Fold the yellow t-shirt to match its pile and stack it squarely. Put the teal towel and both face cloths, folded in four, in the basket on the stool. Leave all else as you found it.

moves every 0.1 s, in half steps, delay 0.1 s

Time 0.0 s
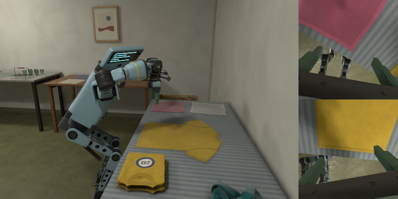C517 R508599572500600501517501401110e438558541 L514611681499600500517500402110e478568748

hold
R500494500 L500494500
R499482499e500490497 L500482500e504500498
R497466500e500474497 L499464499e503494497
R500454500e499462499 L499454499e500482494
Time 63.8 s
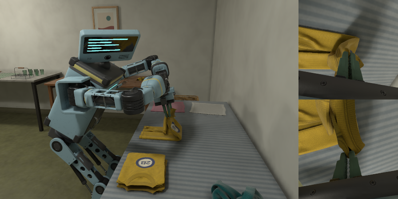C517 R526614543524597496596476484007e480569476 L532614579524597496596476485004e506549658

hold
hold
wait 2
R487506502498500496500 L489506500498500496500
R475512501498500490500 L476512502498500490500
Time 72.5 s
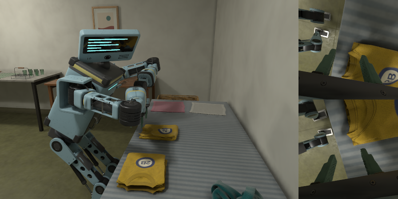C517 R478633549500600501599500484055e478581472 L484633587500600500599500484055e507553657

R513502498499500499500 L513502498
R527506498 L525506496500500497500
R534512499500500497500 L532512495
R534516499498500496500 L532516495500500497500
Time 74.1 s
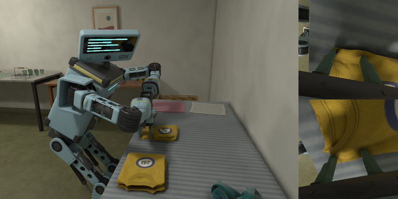C517 R491650549505600499599495484055e477589473 L497650585505600499599495484055e509564655

R501506499500500500493 L503506500500500500494
R504506498499500499490 L506506500499500499490
R504506498499500499490 L506506500500500497500
R504504498500500497490 L506504500500500497490
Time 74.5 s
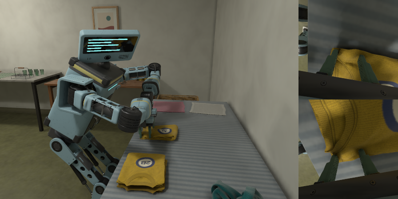C517 R492650549506600499599494485043e477589473 L498650585506600499599494484045e509564655

R506506497 L506504500500500497490
R507506498499500499493 L506504500501500499494
R507504498 L506504500501500499500
R506504497499502499493 L506504500500500497493
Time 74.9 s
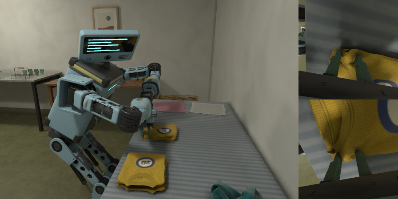C517 R493650548507600499599493485030e477589473 L499650585508600499598492484031e509564655

R507504498500502497500 L507504501
R506506497500500497493 L506504500500500500493
R506506497 L507504501501500499500
R506504497499500499492 L506504500500500497493
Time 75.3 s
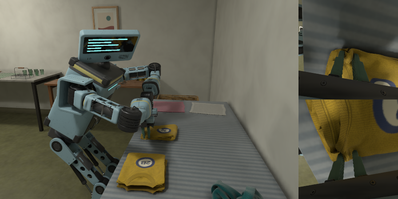C517 R494650548509600499598491485019e477589472 L500650585509600499598491484019e509564655

R507504498 L506504500
R506506497499500499494 L506506500501500499493
R506506497 L507504501
R506506497499502499495 L506506500500500497495
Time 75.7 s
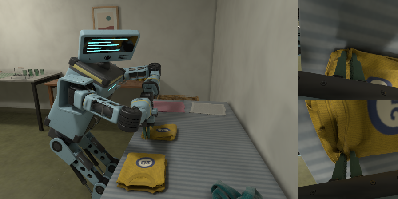C517 R495650548511599499598489485009e477589473 L501650585511599499598489484009e509563655

R507506498499502499495 L506506500500500497495
R506506497499500499500 L506506500
L506506500
hold
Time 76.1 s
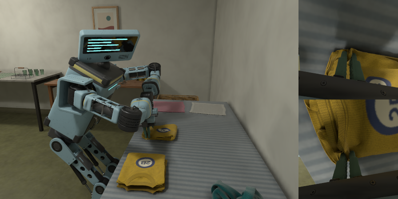C517 R495650548512599499598488485007e477589473 L501650585512599498598488484008e509563655

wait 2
R506494497 L506494500
R506482497 L506482500
R506472497 L506472500
R506466497 L504464498
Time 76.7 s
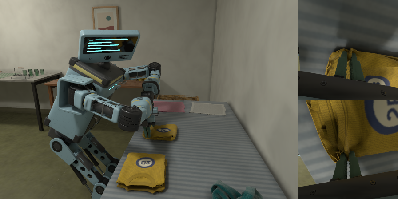C517 R496647548512599498598488485007e477587473 L502647585512599498598488484008e509561656

R504464498 L506462500
R507464498 L508464500e495474509
R510466498 L510466498500500503500e495478506
R510468498500500503500 L511470497e496482507
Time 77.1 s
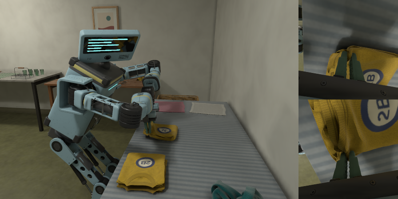C517 R498639548512599498598488484007e478582472 L504639584512599498598488484008e508556657

R510474498 L510476498e496484504
R510476498 L510476498500500500500
R504488498 L504488501
hold
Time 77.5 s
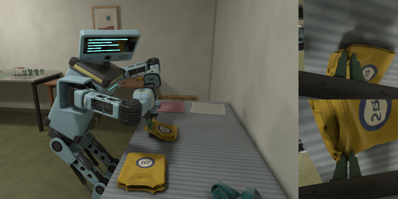C517 R499634547510599498598489484007e478580472 L505634584511599498598489484008e507554658

hold
hold
L500500500
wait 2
R507488498 L507488498
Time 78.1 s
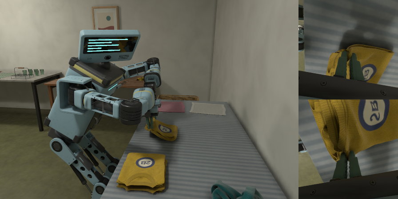C517 R500634547511599498598489484007e478580472 L506634584511599498598489484008e507554658

R513474498500500503500e503476503 L513474498500500503500
R517464497e501474499 L517464497
R520462497500500503500e501480499 L520462497
R523460496e503480503 L521462498501500501500
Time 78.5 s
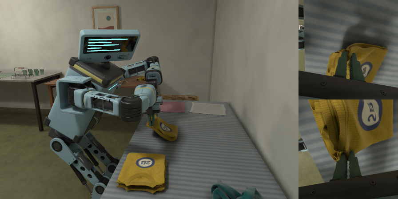C517 R503627547509600499598491484007e479575473 L509627583509600498598491484008e506551659

R523458496500500503500e503478503 L524458498500500503500
R525456496e501476501 L527456495500500503500
R528456496500500503500 L530456495
R535454495500500503500 L535454495501500501500
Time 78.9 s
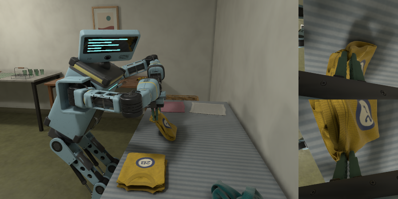C517 R509617546507600499598493484007e479570474 L515618582507600499598492484008e505547659

R538454495500500503500 L538454497502500504500
R541452494500500503500 L542454496
R541454494 L545454496500500503500
R535458495500500503500 L538456495
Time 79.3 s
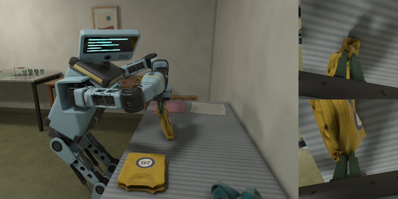C517 R518607545505600499599495484007e481566477 L524607581505600499599495484008e505545657

R531460493500500503500 L528460493501498501500
R522462491500496503500 L515464492501496501500
R517466491500492503500e499476504 L505466491500492503500
R511470491500490503500e497470503 L500468492500490503500
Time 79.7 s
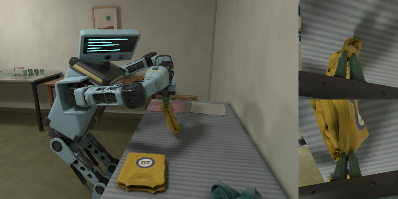C517 R523599543502600500599498487007e481561479 L528599580503600500599497487008e504542655

R510472493500488503500e494466500 L498472493500490503500e497490492
R508476491501490501500e496472502 L497476494500490503500e494484492
R507480493500492503500 L494480495500490503500
R504480493499492501500 L493480493500490503500
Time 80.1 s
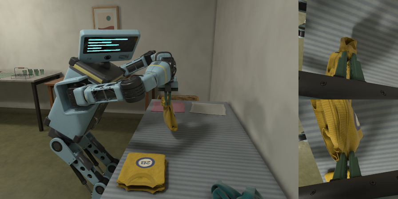C517 R525593541501600500600499494007e481555480 L527594578501600500600499495008e503539653

R503486494500492500500 L491486495501492501500
R501492496 L494490497
hold
R500500500 L500500500499500501500
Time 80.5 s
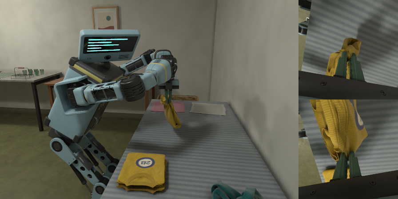C517 R525591540501600500600499498006e480555480 L526591577500600500600500498008e503538652

hold
hold
hold
hold
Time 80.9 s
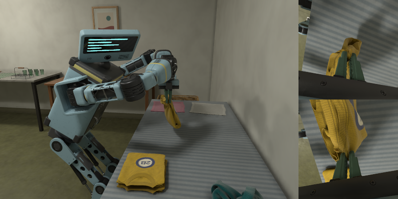C517 R525591540501600500600499498006e480555480 L526592577500600500600500498008e503538652

hold
B500498501
B499495502
B498492504
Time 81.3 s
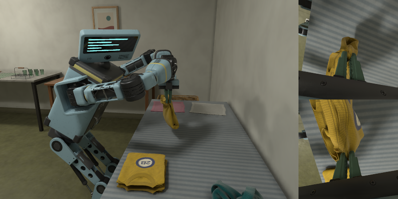C517 R525592540500600500600500498006e480555479 L526592577500600500600500498008e502538651

B498490505
B498488506
B497485507
B496482509
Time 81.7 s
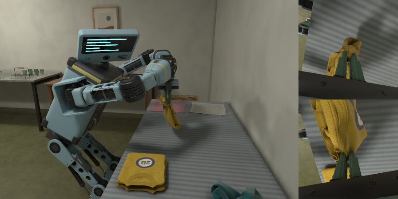C517 R524592537500600500600500500006e480555475 L524592574500600500600500500008e499538648

B496480510
B496478510
B495476511
B494474513
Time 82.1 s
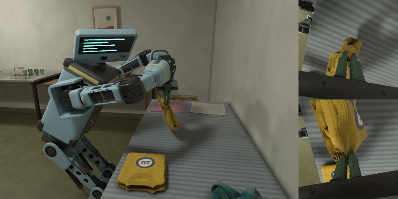C517 R522592532500600500600500503006e480555469 L521592569500600500600500503008e494538642

B494472514
B494470514
B494468515
B494466516
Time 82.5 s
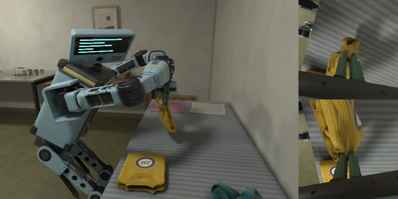C517 R519592525501600500600499507006e481555460 L516592562500600500600500507008e486538634

L500500500 B493465517
B493465517
B493463518
B493462518
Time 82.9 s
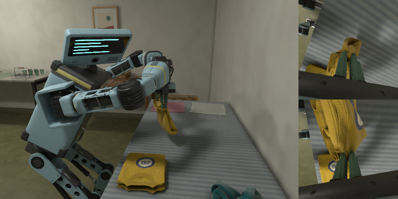C517 R517591516501600500599499513006e482555449 L512592553500600500599500513008e478538623

B492461519
B492461519
B492461519
B492460519
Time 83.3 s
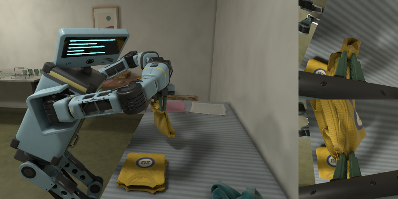C517 R514591506501600500598499518006e483555438 L507592543500600500598500518008e470538611

B492460519
B493460519
B493461519
B492461519
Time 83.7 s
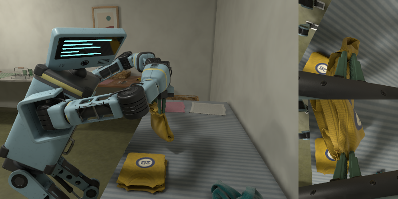C517 R513592496500600500597499524006e485555426 L504592532500600500597500524008e462538598

B492462519
B493463518
B493463517
B493464517
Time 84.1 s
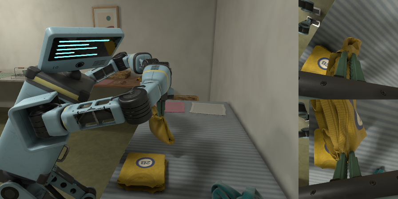C517 R512592487500600500596499530006e488555415 L500592523500600500596500530008e455538586

B493466517
B494468516
B494469515
B494471514
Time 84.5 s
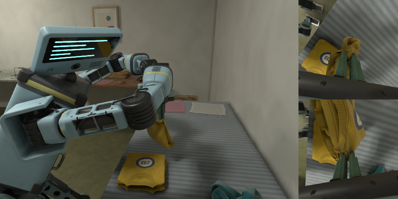C517 R511591479500600500594499534006e491555406 L498592514500600500594500534008e450538575

B494473513
B495474512
B495476511
B496479510
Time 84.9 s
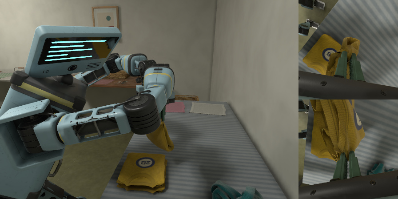C517 R511592472500600500593499538006e494555398 L497592506500600500593500538008e446538565

B496482509
B497484508
B497486507
B498488506
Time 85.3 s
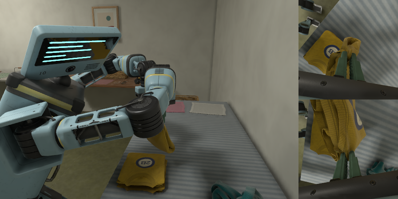C517 R511592468500600500592499540006e496555394 L496592502500600500592500540008e444538560

B498491504
B499494503
B499497502
hold
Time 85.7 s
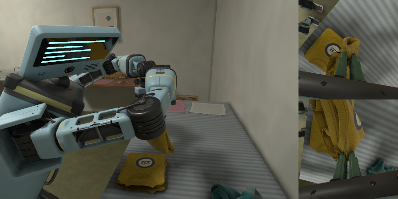C517 R511592466500600500591499541006e497555392 L496592500500600500591500541008e443538557

hold
hold
hold
hold
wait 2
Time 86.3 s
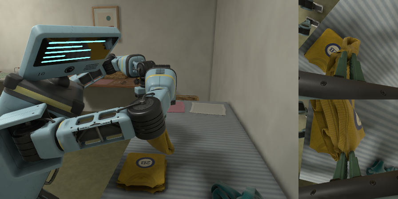C517 R511592466500600500591499541006e497555392 L496592500500600500591500541008e443538557

R502500504500492500500 L493500499500492500500
R504500507500484500500 L487500496500486500500
R506500508500482500500 L484500496500482500500
R507500510500480500500 L484498496500480500500
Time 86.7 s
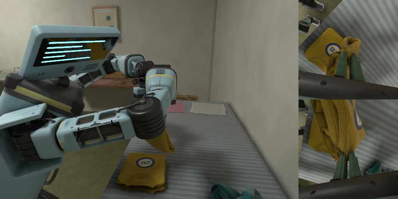C517 R512592468500600501587500549006e497555394 L493592500500600500587500549008e442537558

R507500512500476500500 L481498496500478500500
R506500514500476500500 L480500495500476500500
R506500514500474500500 L480500492500474500500
R505498513499474499500 L480500492500474500500
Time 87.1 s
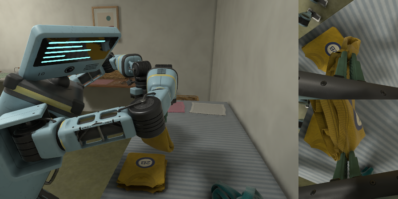C517 R513592471500600500577500564006e497556397 L489592498500600500577500563008e440535559

R503498514499472499500e496486516 L480500492500474500500
R503500517500472500500e493474513 L480500492500472500500
R503500517500472500500 L480498492499472501500
R502498516500472500500 L483498492499472501500
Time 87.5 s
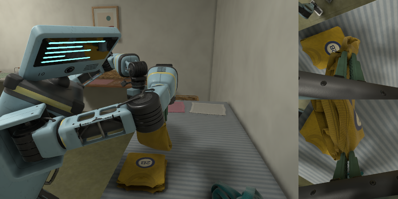C517 R514591474500600500561500579006e496552400 L485591497500600500563500578007e439533559

R501502517500472500500 L483502492500472500500
R501502520500472500500 L483502489500472500500e491482495
R499502518500474500500 L483502489500472500500
R499502518500474500500 L484500488500474500500
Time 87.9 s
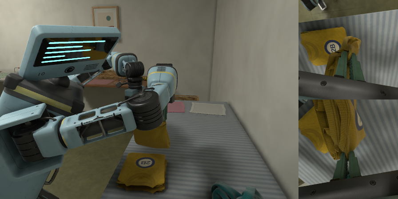C517 R514592478500600500544500590006e496553405 L481592495500600500545500589007e437530558

R499502518500474500500 L485502486500474500500e504504498
R499502518500476500500 L488502489500474500500e507512501
R499502516500478500500 L488504489500478500500e506506500
R499502516500480500500 L488502489500480500500
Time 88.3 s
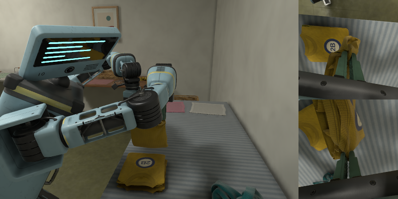C517 R514592482500600500527500596006e495554409 L478592492500600500527500596007e438531558

R498502514501482499500 L491502489500480500500
R498504511500484500500 L494502492500482500500
R499502507500490500500 L496500496
hold
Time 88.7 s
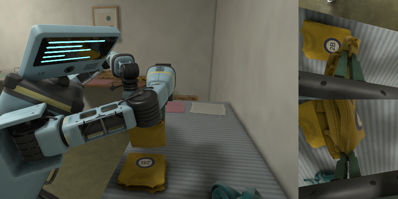C517 R514593484500600500516500599006e495554411 L477593490500600500516500599007e438530557

hold
hold
hold
hold
hold
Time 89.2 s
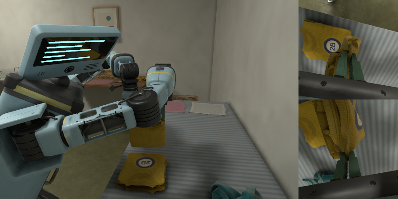C517 R513593484500600500516500599006e495554411 L477593490500600500516500599007e438530557

hold
hold
hold
L500500500500498500500
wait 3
